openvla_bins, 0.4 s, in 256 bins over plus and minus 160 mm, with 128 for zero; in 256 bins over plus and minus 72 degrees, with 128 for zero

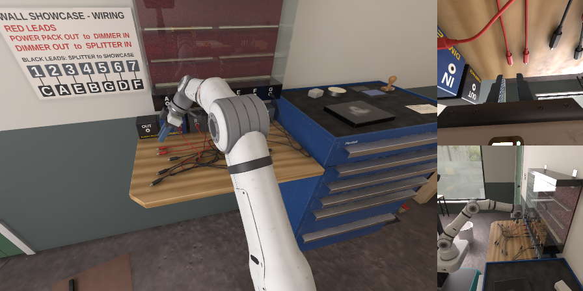R -224 -35 756, -56 74 37, 24 58 -78, 23. Base. Camera 480, 0 -81 -59

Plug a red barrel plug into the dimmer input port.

128 131 130 128 127 127 54 128 128 128
